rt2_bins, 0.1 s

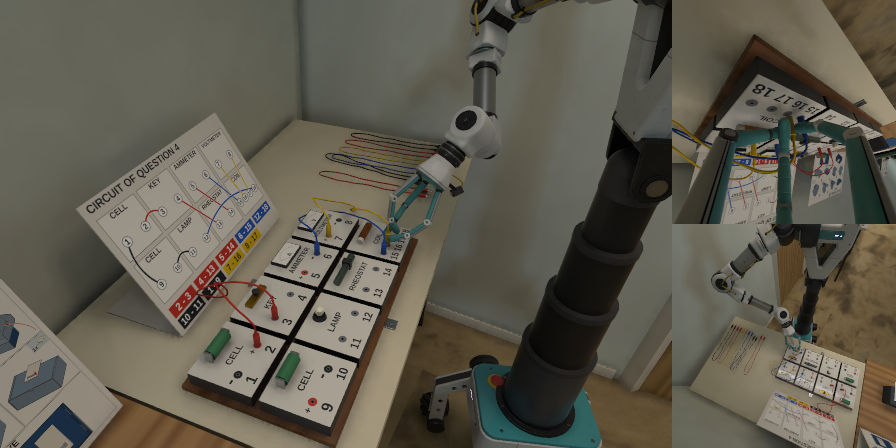R 424 -75 71, 57 42 -70, -4 87 49, 15, tips 0 1 197, 13 14 198, 18 -10 178. Base. Camera 444 753 711, 9 -79 -60, -99 -12 0

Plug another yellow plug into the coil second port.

0 128 128 128 128 128 128 237 128 120 131 143 141 133 128 128 128 128 128 128
